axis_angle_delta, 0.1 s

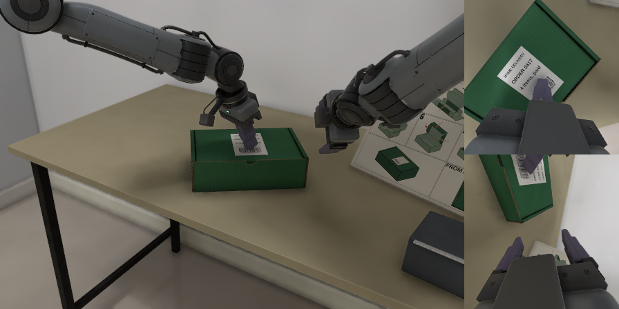R 401 -28 164, 47 65 -60, 35 49 80, 80. L 338 132 95, 38 -5 -92, -10 -99 1, 0. Base. Camera -300 -517 522, 60 66 -45, 75 -66 2

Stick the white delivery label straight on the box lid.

right position: 0.0 -0.1 0.0
left position: 0.0 0.0 -0.6; rotation: 0.68 -0.17 0.72 0.4; gripper: 0.1
base: 0.0 0.0 0.0
